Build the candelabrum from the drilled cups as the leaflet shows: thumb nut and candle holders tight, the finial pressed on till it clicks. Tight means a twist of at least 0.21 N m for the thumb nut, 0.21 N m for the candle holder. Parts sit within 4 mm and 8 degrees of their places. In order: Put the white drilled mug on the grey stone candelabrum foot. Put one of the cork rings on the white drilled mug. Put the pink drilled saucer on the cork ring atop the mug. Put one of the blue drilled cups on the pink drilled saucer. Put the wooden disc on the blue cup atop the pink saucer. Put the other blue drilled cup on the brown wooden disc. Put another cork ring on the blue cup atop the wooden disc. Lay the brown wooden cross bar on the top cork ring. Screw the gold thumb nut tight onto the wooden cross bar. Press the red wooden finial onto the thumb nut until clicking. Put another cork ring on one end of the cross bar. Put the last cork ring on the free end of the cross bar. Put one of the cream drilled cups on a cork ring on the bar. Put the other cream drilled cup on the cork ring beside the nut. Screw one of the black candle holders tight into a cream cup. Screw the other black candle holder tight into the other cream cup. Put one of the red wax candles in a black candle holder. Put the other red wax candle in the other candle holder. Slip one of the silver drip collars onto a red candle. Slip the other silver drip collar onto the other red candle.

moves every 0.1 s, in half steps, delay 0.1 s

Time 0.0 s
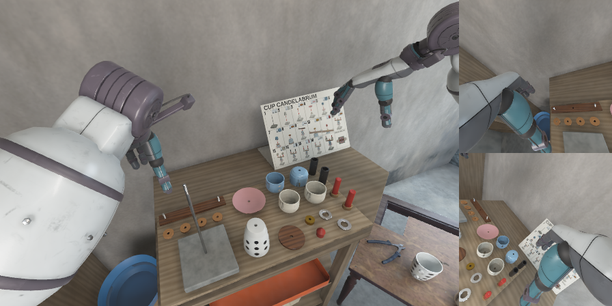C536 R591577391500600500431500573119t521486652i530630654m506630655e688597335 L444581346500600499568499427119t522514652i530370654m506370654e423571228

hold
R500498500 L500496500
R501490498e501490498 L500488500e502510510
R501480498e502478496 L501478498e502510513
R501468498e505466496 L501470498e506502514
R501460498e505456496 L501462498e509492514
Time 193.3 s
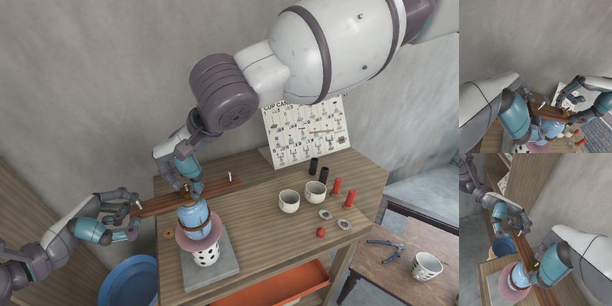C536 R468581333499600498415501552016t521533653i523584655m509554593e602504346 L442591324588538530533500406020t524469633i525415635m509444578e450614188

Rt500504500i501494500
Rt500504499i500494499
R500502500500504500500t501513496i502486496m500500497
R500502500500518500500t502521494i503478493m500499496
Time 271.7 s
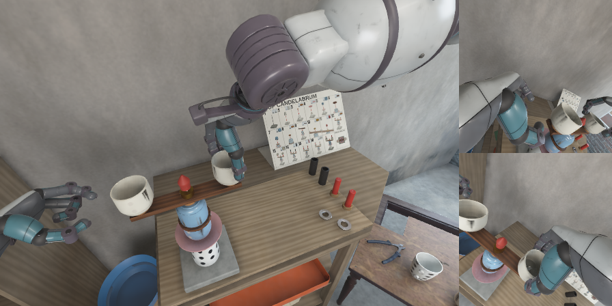C536 R494571343501600499455502589071t521511653i534602655m509602655e617508349 L418582320588537531533500406036t523481642i523403643m509446593e443604195

R498420499i500509500m500509500e506462492
R498428499e504466493
R500450500500498500500e503476495
R499478502
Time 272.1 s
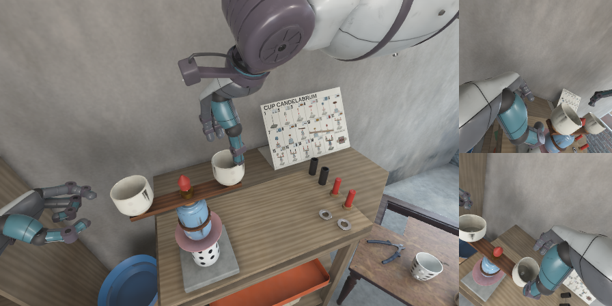C536 R493557342501600499454501589088t521503653i534612655m509612655e617502347 L418582320588537531533500406036t523481642i523403643m509446593e443604195

R499488502t501500500
hold
hold
R510508510500496500500t500502500i500499500m500498500 L513504500
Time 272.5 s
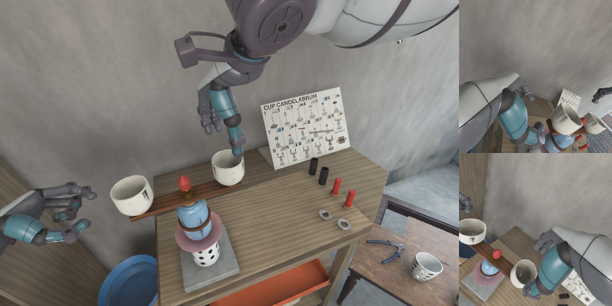C536 R493555343501600499454502589088t521503653i534612655m509612655e618501347 L418582320588537531533500406036t523481642i523403643m509446593e443604195

R523520521500492500500t500505500i500496500m500495500 L529510502
R544538541500484500500t500508500i500492500m500491500 L551520502
R560548557500476500500t500511500i500490500m500490500e589540507 L565522505
R571554567499472502500t500511500i500489500m500489500e606546502 L571524506
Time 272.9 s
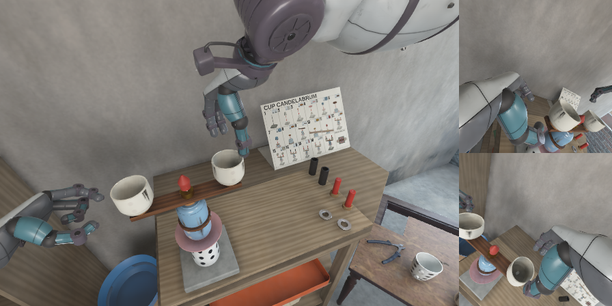C536 R499560348502600499447501585076t522509653i534607655m509605655e629507348 L425585320587537531533500406036t523481642i523403643m509446593e446609192

R572556570499470502500t500511500i500489500m500489500e606548497 L566522508
R570558569499470502500t500510500i500489500m500489500e601548493 L554520509
R570562569500470500500t500509500i500495500m500495500e594546489 L543520509
R570558569499470502500t500507500i500495500m500495500e590542484 L531514510
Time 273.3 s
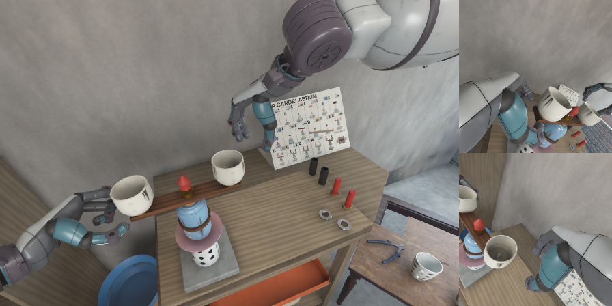C536 R512570360501600499432502573053t522521653i534595655m509593655e644514348 L437589322587538531533500406036t523481642i523403643m509446593e450614190

R570556569499472502500t500502500i500496500e582538482 L525512509
R571560567499472502500t499498500i500499500m500499500e573538482 L517508507
R570558569501470503500t500504499i500497499m500497499e562534481
R570558569500470500500t500501500i500499500m500499500
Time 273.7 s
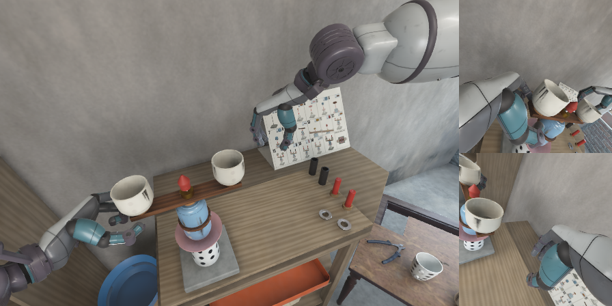C536 R526582374501600499418501558043t522525653i534589655m509589655e661522344 L442591323588537531533500406036t523481642i523403643m509446593e453616190

R570558569500472500500t500504500i500497500m500498500
R571564567500472500500t500509499i499495500m500496499
R570562569499470502500t499500500i499500500m500501500
R570558569499470502500t500498500i500502500
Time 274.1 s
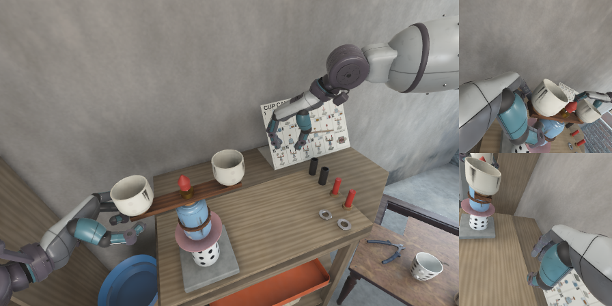C536 R542596389501600500407501537033t522532653i533586654m509586654e672530340 L442591324588537531533500406036t523481642i523403643m509446593e453616190

R570558569500470500500e514526494 L500500500
R570560569500470500500e506526497
R568558568500470500500e497528501
R570558569500472500500
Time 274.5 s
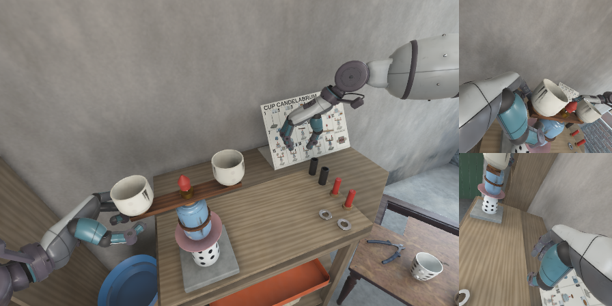C536 R557608403499600499401500516040t521528653i534589655m509588654e674536339 L442591324588537531533500406036t523481642i523403643m509446593e453616190

R570562569501472498500
R568560568501472498500
R564554563501472498500
R550542547500478500500e467522512
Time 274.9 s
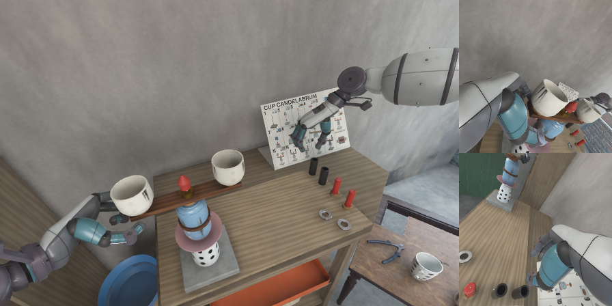C536 R569618415499600499400499499040t521528653i534589655m509588654e670542340 L442591324588537531533500406036t523481642i523403643m509446593e453616190

R533528531501486498500
R515512515501494498500
hold
hold
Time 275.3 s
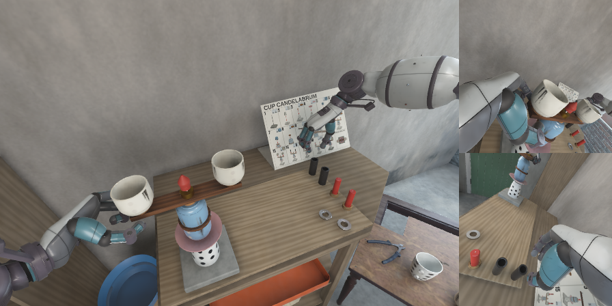C536 R577624422499600499401499487040t521528653i534589655m509588654e665546342 L442591324588537531533500406036t523481642i523403643m509446593e453616190

hold
R502512496 Lt500499497i500501497
R502526492 Lt501495492i501505492
R502544488
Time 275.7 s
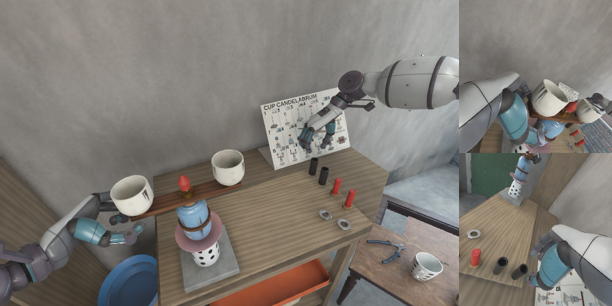C536 R577625422499600500401499487040t521528653i534589655m509588654e665546342 L442591324588537531533500406036t523481641i523403642m509446593e453616190

R502550488 Lt501496495i501504496
R500552491 Lt501497498i501504499
R499546497
R498534499 Lt500498500i501505500
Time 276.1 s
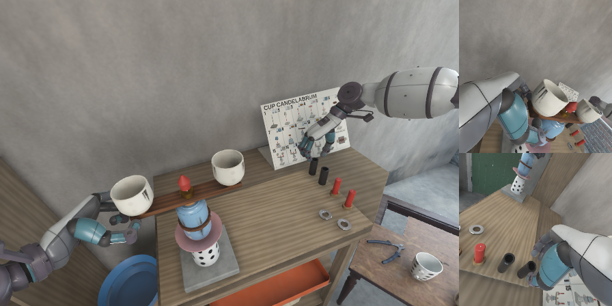C536 R577635420500600499401500487040t521528653i534589655m509588654e666550341 L442591324588537531533500406027t524475634i525409635m509446593e453616190

R500520500e496502500 Lt500498500i500505500
R500508500 Lt500497500i500505500
Lt500495500i500500499
Lt500497500
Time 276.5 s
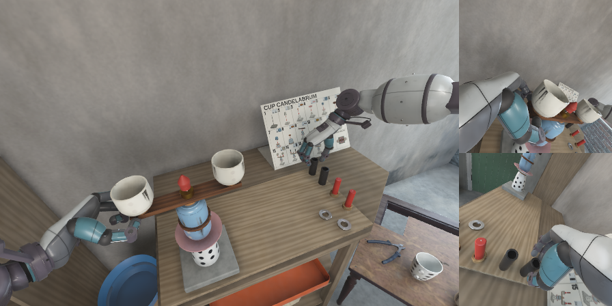C536 R577639420499600500401499487040t521528653i534589655m509588654e664552341 L442591324588537531533500406022t524472634i525414636m509446593e453616190

Lt501497499i501505499m500500499
Rt500502500i500498500m500498500 Lt501495498i502510498m500500496
Rt500505500i500495500m500495500 Lt501492497i502513496
Lt500491497m500500496
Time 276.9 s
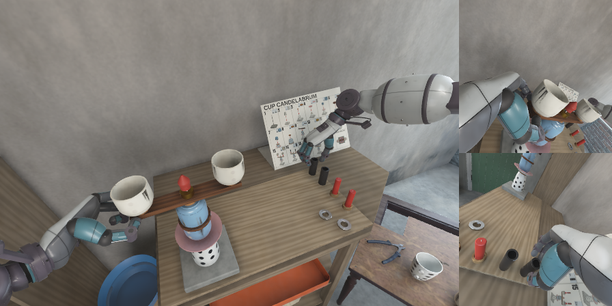C536 R577640420500600500401499487039t522529653i534588655m509587654e664552341 L442591324588537531533500406020t525471633i526415635m509446590e453616190

Rt500504500i500495500m500495500 Lt500489497i501511496m500500496
Rt500503500i500495500m500495500 Lm500500496
Rt500503500i500495500m500495500 Lm500500496
Rt500504500i500495500m500495500 Lm500500496
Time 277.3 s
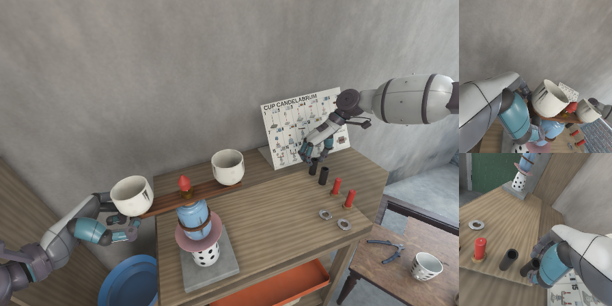C536 R577640420499600500401499487028t522533653i534582655m509582654e664552341 L442591324588537531533500406019t524470633i525416635m509446586e453616190

Ri500495500m500495500
Rt500499500i500499500m500495500 Lm500500496
Rt500503499i500498499m500499499
Rt500509498i499496499m500498499
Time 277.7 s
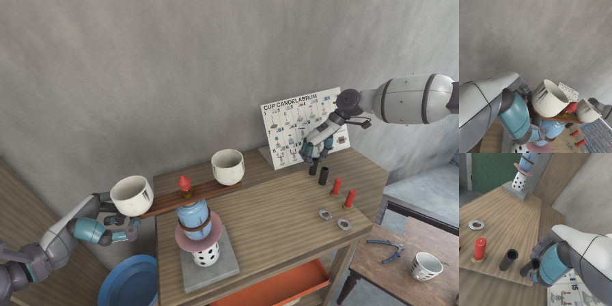C536 R577639420499600500401499487023t522534653i534578655m509577655e664552341 L442591324588537531533500406019t524470634i525416635m509446582e453616190

Rt501514497i499495499m500497498 Lm500499498
R500498500t501510498i499496499
R500488500t501510498i499494498m500495498
R500476500
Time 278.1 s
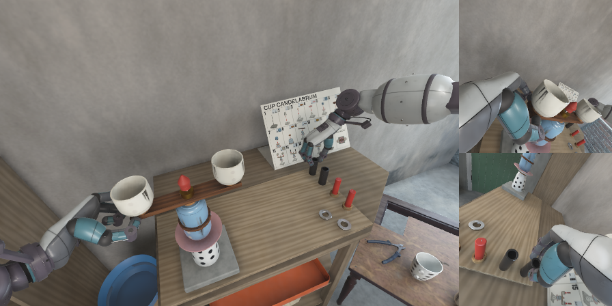C536 R577639420500600499401499487021t521536653i534578655m509577654e664552341 L442591324588537531533500406020t524470634i525416635m509445579e453616190

R500468500
R500470500t501511497
R500482500
Rt501512497
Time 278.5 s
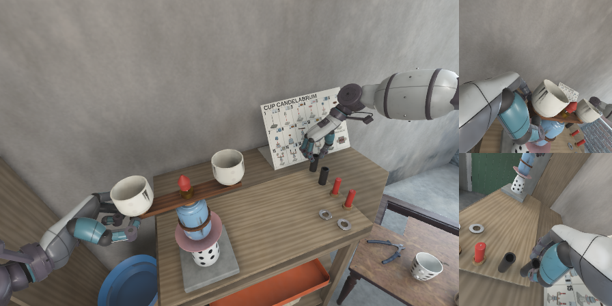C536 R577634420499600500401499487021t521536653i534578655m509577654e666549341 L442591324588537531533500406020t524470634i525416635m509445578e453616190

Ri499494498m499495498
Rm499494498
R500498500500498500500t502512497i499493498
R500484500500496500500
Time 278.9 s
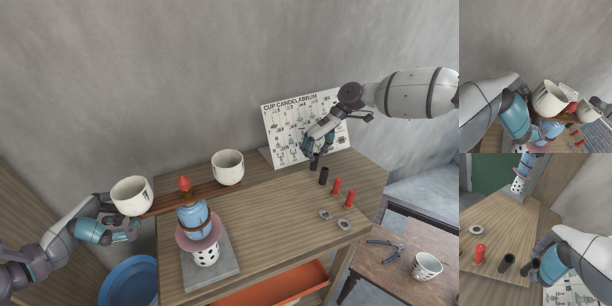C536 R577633420499600500401499487021t521536653i534578654m509577654e666549341 L442591324588537531533500406020t524470634i525416635m509445578e453616190

R497464501500492500500t502513497
R489434499500484500500e492474507
R475414496500478500500e480466512
R450412492500474500500t501514496e461468518
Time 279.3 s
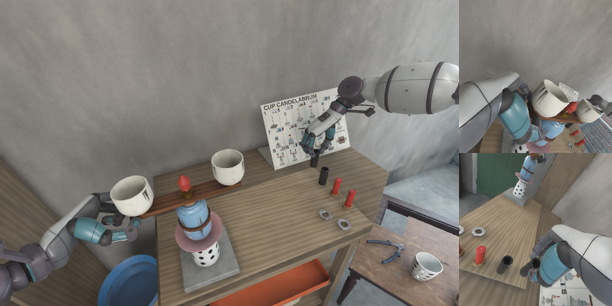C536 R576624419499600500402499479020t522536653i534578654m509577654e664545342 L442591324588537531533500406020t524470634i525416635m509445578e453616190

R426420486498474499500i499492498e441474521
R412430483498474499500
R411428484500474500500
R412430483501474498500
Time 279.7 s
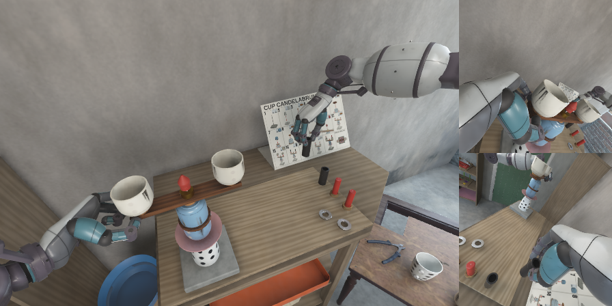C536 R564610417499600500407499464020t521537653i534578655m509577654e656542346 L442591324588537531533500406020t524470634i525416635m509445578e453616190

R415428482499474497500e415472518
R412430478498474499500e414468517
R412432478500474500500e414470513
R411438471500474500500e414474509
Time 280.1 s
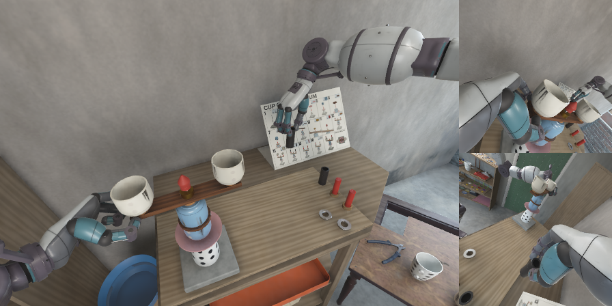C536 R546595414499600499415499447020t521537653i534578655m509577654e639536350 L442591324588537531533500406020t524470634i525416635m509445578e453616190

R412436465500474500500e416472505
R414444452500474500500e424474503
R415450446500474500500e428478500
R417454438500472500500e431480497
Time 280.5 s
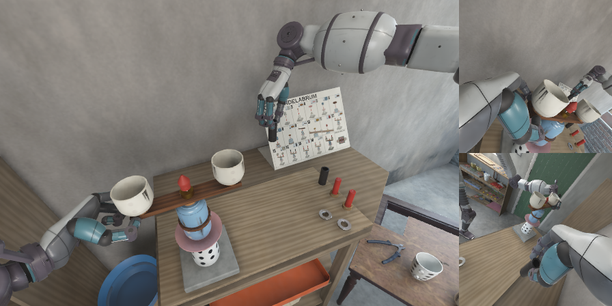C536 R528583407499600499426499432020t521537653i534578655m509577654e623531351 L442591324588537531533500406020t524470634i525416635m509445578e453616190

R420458433500474500500e437482496
R423462427500474500500e442482494
R424462426500474500500e440482493
R423468423498474499500e435484490
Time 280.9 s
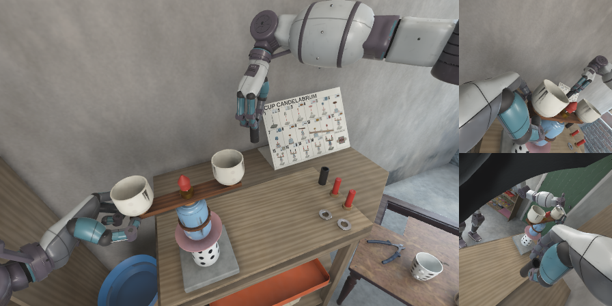C536 R510573391499600500442499418020t521537653i534578655m509577654e607526350 L442591324588537531533500406020t524470634i525416635m509445578e453616190

R423466423498474499500e432484487
R425464424500474500500e431482486
R425464424500476500500e428482482
R425468424500476500500e423484479
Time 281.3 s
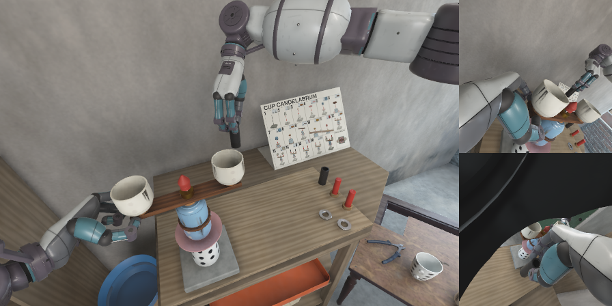C536 R494566376499600500458499409020t521537653i534578655m509577654e593523347 L442591324588537531533500406020t524470634i525416635m509445578e453616190

R422466425500474500500e419482473
R422466425498474499500e415482468
R423464423498474499500e413480463
R423464423500474500500e412480457
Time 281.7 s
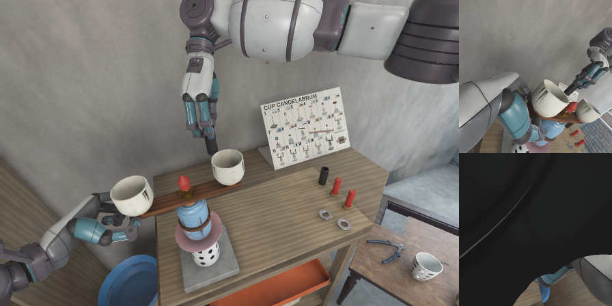C536 R480560363499600499473499404020t521537653i534578655m509577654e580520343 L442591324588537531533500406020t524470634i525416635m509445578e453616190

R425466424500474500500e408478451
R425466424500474500500t502513497m500493497e406478443
R423466423500474500500e403478435
R423466423502476501500e400478429
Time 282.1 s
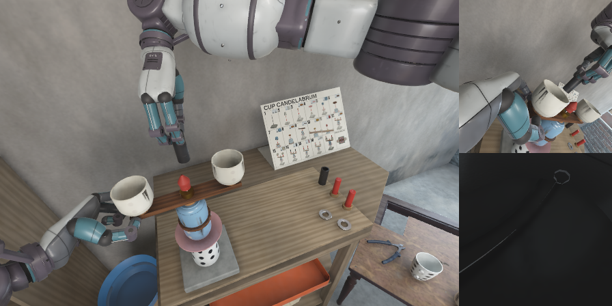C536 R462552345499600498494498400020t521537653i534578655m509577654e557514330 L442591324588537531533500406020t524470634i525416635m509445578e453616190

R426470427500476500500e399480417
R444474443500480500500e417480426
R462486461503488499500e441488444
R475490475503492499500
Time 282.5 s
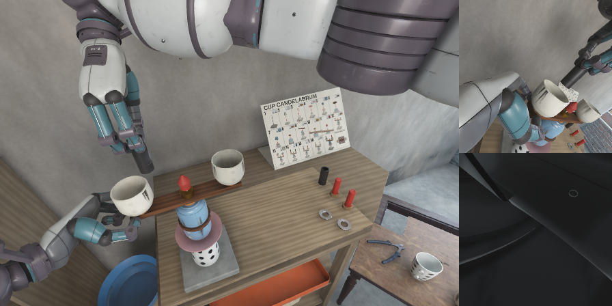C536 R449547332500600498509498400020t522536653i534577655m509576654e540511316 L442591323588537531533500406020t524470634i525416635m509445578e453616190

R476490476500492500500
R476494473500490500500e454482446
R478502477e464480456
R486516488503496499500e486490479
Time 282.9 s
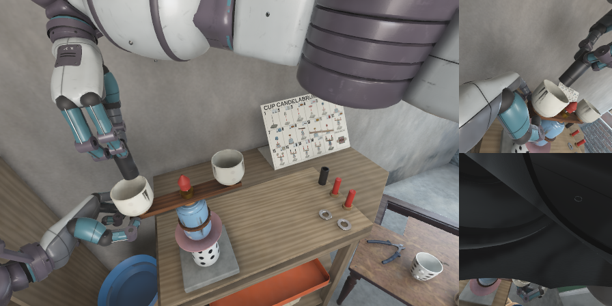C536 R445545328500600498514498401020t522536653i534577655m509576654e533510308 L442591324588537531533500406020t524470634i525416635m509445578e453616190

R495526497e500506500
R499518502e505508507
Re505500503
R500498500
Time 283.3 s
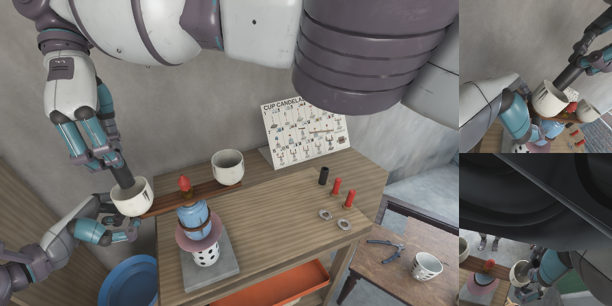C536 R443548326500600499516499401020t522536653i534577655m509576654e531509306 L442591324588537531533500406020t524470634i525416635m509445578e452616190

hold
hold
R502514496501500503500
R504530493
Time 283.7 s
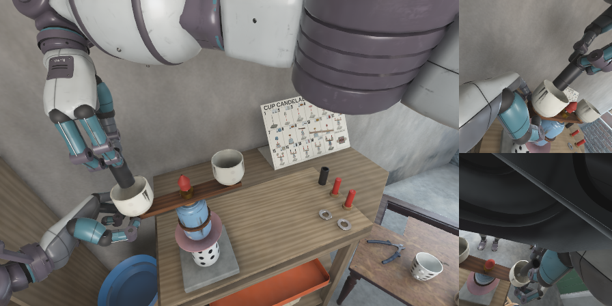C536 R443548326500600499516499401020t522536653i534577655m509576654e531509306 L442591323588537531533500406020t524470634i525416635m509445578e453616190

R506544494
R503548495500500500500
R501544498
R499532497
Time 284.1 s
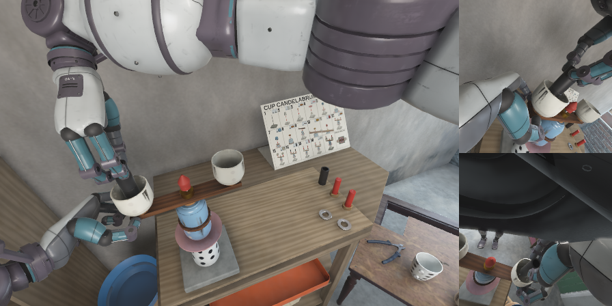C536 R443557325499600500516500401020t522536653i534577655m509576654e536513313 L442591324588537531533500406020t524470634i525416635m509445578e453616190

R500518500
R500512500
hold
hold
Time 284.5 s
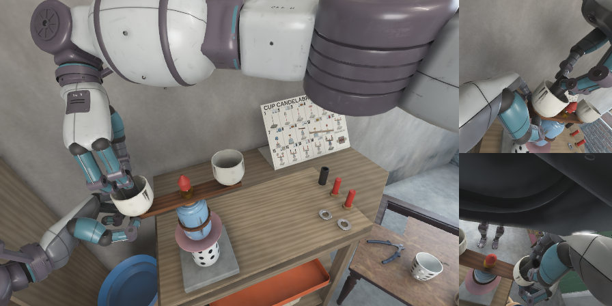C536 R443561325499600500516500401020t522536653i534577655m509576654e537514314 L442591324588537531533500406020t524470634i525416635m509445578e453616190

hold
R502504501
R502508501499500502500
R500510500
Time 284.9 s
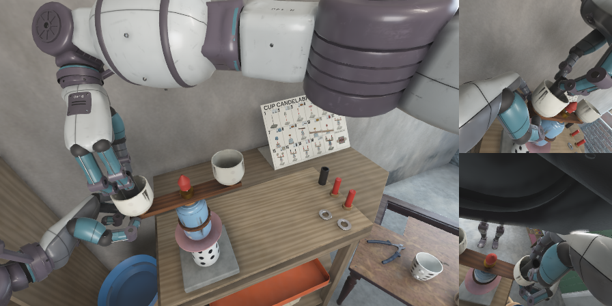C536 R443562325499600500516500401020t522536653i534577655m509576654e537515314 L442591324588537531533500406020t524470634i525416635m509445578e453616190

R500508500
hold
hold
R500502500499534502500
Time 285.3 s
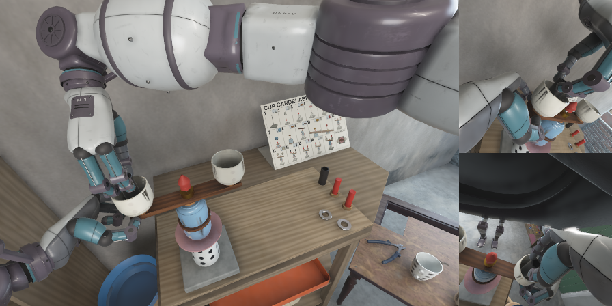C536 R443563325498600499516500401020t522536653i534577655m509576654e538516315 L442591324588537531533500406020t524470634i525416635m509445578e453616190

R501502503497570501500t503512497i499493498m500495498
R504500505497588501500t502512497i498494498
R504500505496590503500t502511498m500497499e615488582
R502502501496590503500
